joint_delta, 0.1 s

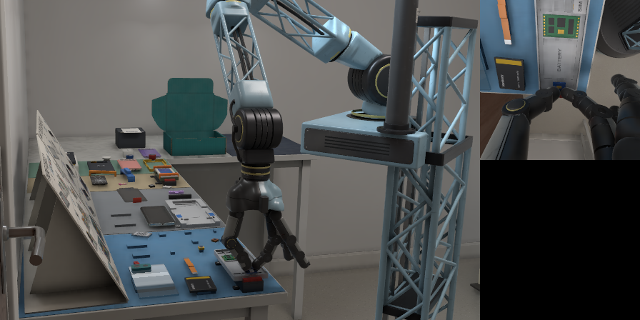R joints -46 56 49 117 -69 42 -88, 107 576 862, 0 1 -100, -66 -75 -1, 0, tips 0 -12 176, 30 95 176, 0 11 178, -30 106 172. Torso joints 571. Base. Camera -504 1652 1336, 50 -84 -21, -85 -52 3

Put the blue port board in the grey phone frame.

R498504495498495497501499t500510495i500500500m500485493r500502499
